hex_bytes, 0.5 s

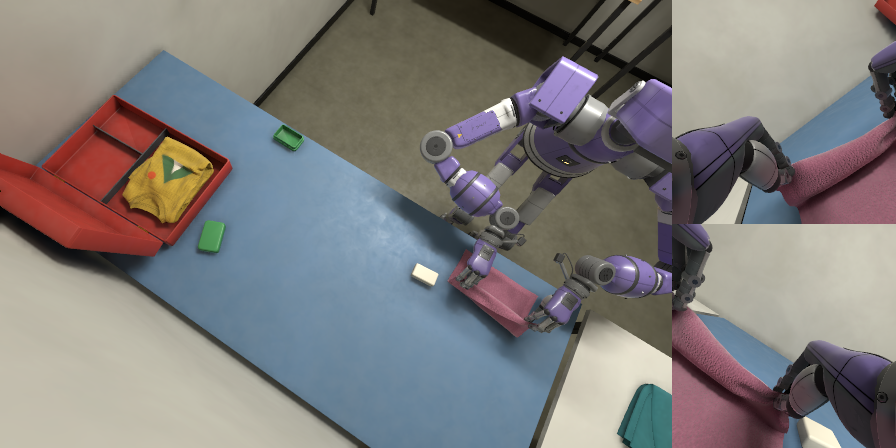R 481 1034 175, -25 85 -46, -47 -52 -71, 2, tips 15 36 125, 23 53 126, 5 54 126, -13 47 122. L 641 1002 62, -36 85 -38, 58 53 62, 0, tips 12 -41 124, 21 -44 123, 2 -54 126, -13 -47 121. Base. Camera 1899, 7 94 32, 100 -8 0

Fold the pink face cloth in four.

80D6B17B461C7D87FAFFF80080080080080080080080080080080080082D9E778B9DA7C97FAFF2800800800800800800800800800800800800800800800
